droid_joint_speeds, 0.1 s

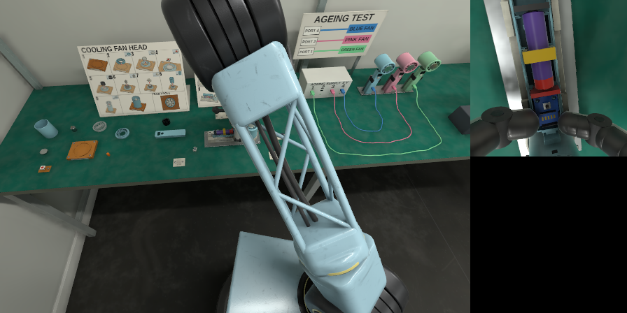R joints -56 40 -33 111 37 32 -6, 630 313 45, 13 2 -99, 99 9 13, 17, tips 0 -21 157, 30 111 168, 0 19 160, -30 111 168. Torso joints 458. Camera 9 216 796, 54 10 -83, 18 -98 0

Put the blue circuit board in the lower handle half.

[0.00, 0.00, 0.00, 0.00, 0.00, 0.00, 0.00, 0.88, 0.000, -0.010, 0.002, 0.000, 0.000, 0.000, 0.000, 0.010, 0.004, 0.000, 0.000, 0.000, 0.000]
